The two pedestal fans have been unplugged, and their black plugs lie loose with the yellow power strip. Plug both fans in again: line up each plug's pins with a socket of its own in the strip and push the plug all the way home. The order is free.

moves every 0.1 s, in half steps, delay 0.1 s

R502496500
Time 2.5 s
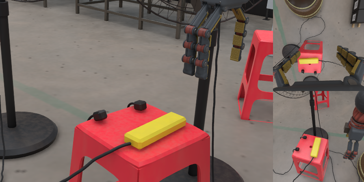C521 R539551427500600500432500426132e599399401

R502500500
R502510500e494520503
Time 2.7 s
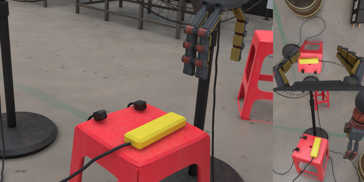C521 R539551427500600500432500426132e599399401

R504526500e496536502
R504540500e494548503
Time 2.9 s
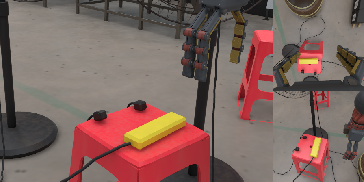C521 R539553427500600500432500426132e598400401

R502546500e490552505
R502542500e492550505
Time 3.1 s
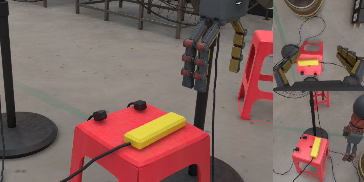C521 R539557427500600500432500426132e598405401

R502542500e494548503
R502538502e494548503
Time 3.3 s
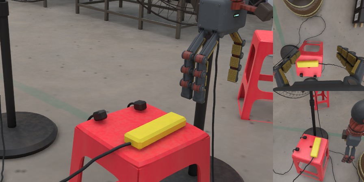C521 R539562427500600500432500426132e598410401

R502538500e494546503
R502532500e496542502
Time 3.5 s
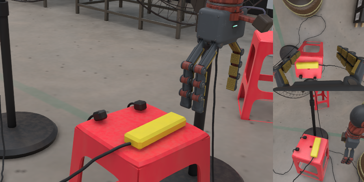C521 R539568427500600500432500426132e598415401

R502532500e496542502
R502532500e496544502
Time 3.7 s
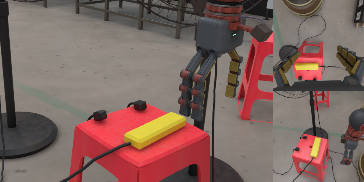C521 R539572427500600500432500426132e598419401

R502536500e494546503
R502534500e494544503
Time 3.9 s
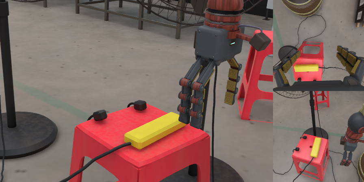C521 R539575427500600500432500426132e598423401

R502532500e494542503
R502528500e496538502
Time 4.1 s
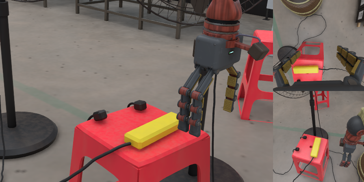C521 R539580427500600500432500426132e598427401

R502520500e500532500
Re500520500
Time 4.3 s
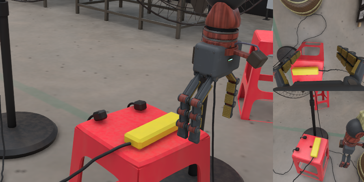C521 R539583427500600500432500426132e598431401

hold
hold
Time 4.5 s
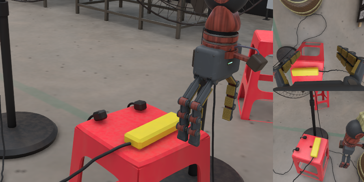C521 R539584427500600500432500426132e599432401

hold
hold
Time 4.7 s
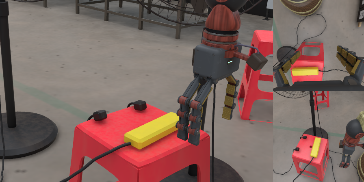C521 R539584427500600500432500426132e599432401

R496500521500500502460
R489502543502500502460
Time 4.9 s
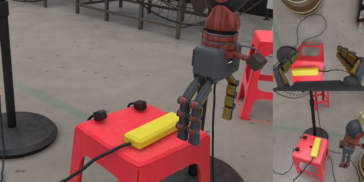C521 R539584427500600500432500426132e599432401

R479502569502502504460
R475502583502502504500
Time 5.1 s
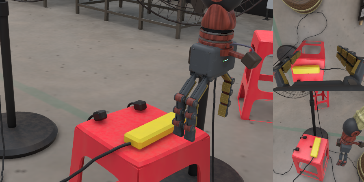C521 R537585433499600501432500426132e598434403

R470500598505502506500
R469502606507502505460
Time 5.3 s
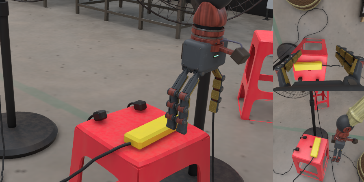C521 R535585441498600501432500427126e597436408

R469500608507502505460
R469500608505502506460
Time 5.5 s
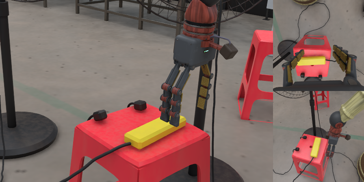C521 R530586455496600503431500428105e596440413

R467500608505502506460
R467500608507502505466
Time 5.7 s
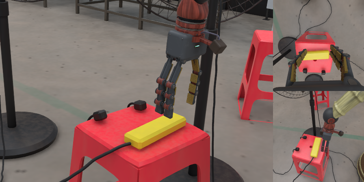C521 R527586467495600504430499428086e595444419

R469502608
R467502608507500505500
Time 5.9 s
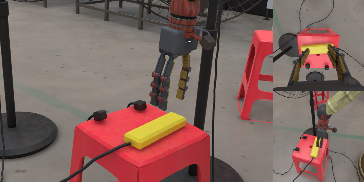C521 R523586478494600506430500429068e594449424

R467506608507502505500
R467508606507502505500
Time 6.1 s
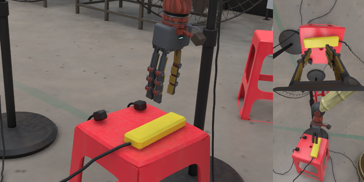C521 R520587490492599507430500429057e592455430

R469516606505502506500
R469522602505502506500
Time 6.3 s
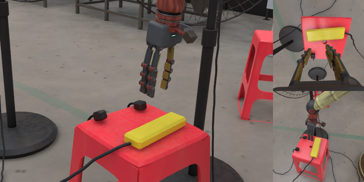C521 R517588499492599508429500429057e591463435

R473532583507502505500
R479538563507502505500
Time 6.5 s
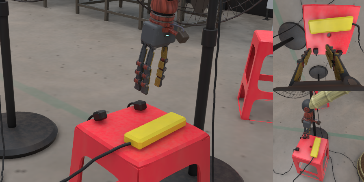C521 R513592513490599509429500430057e590474441

R486536536507500505500
R492526517505500506500
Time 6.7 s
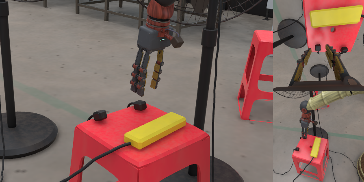C521 R511597519489599511428500430057e589483444

R496512504
hold
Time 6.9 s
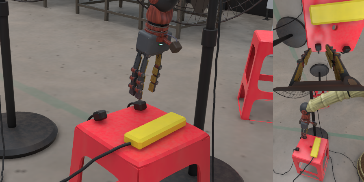C521 R510599520488599512428500430057e589487445

hold
hold
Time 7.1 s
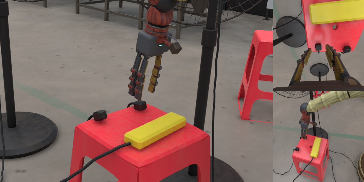C521 R510599520487598512428499430057e589488445

hold
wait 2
R504494498
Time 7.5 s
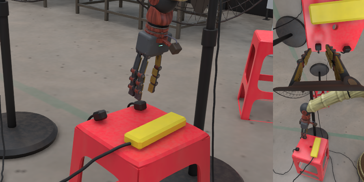C521 R510600520487598513428500430057e589488445

R504492498
hold
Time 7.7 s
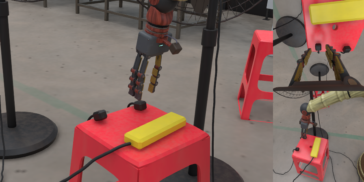C521 R510599520487598513428500430057e589488445

hold
hold
R502510500
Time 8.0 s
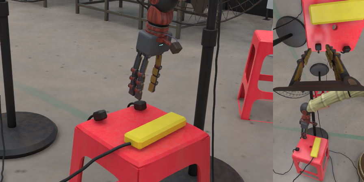C521 R510599520487598513428500430057e589487445

R500526502
R498540504
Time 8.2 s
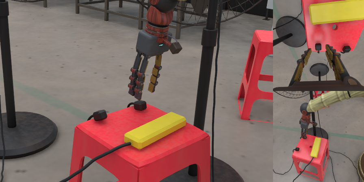C521 R510600520487598513428500430057e589488445

R497540506502498500500
R498530502
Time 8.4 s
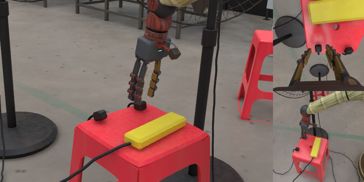C521 R509605520487598512428500430057e588493446

R500516500
hold
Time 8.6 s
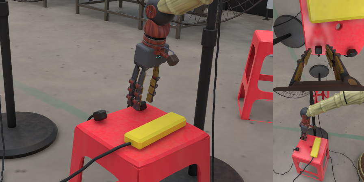C521 R509609521488598513429500430057e588498446

hold
R504498498500500500460
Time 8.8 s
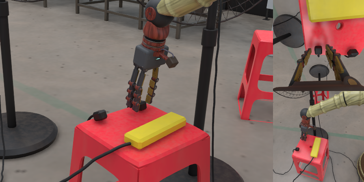C521 R508609521488598513429500430057e588499446

R504498498500500500460
R504496498500500500460
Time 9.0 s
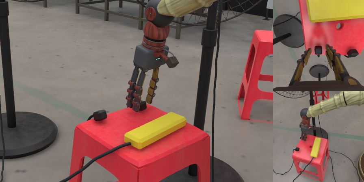C521 R508610521488598513429500430057e588499446

hold
hold
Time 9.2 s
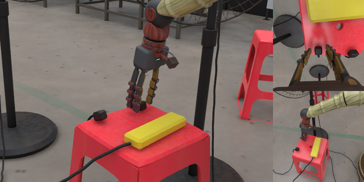C521 R509610521488598513429500430057e588499446

hold
R504498498500500500460
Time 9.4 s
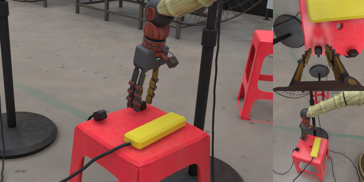C521 R509610521488598513429500430050e588499446

R504496498500500500460
R504496498500500500466
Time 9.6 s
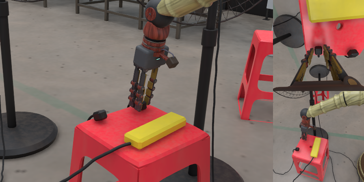C521 R509610521488598513429500430034e588499446

hold
hold
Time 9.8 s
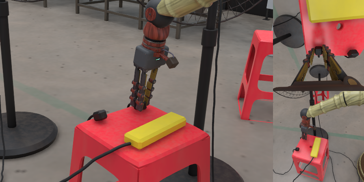C521 R509610521488598513429501430029e588499446

hold
R502492500
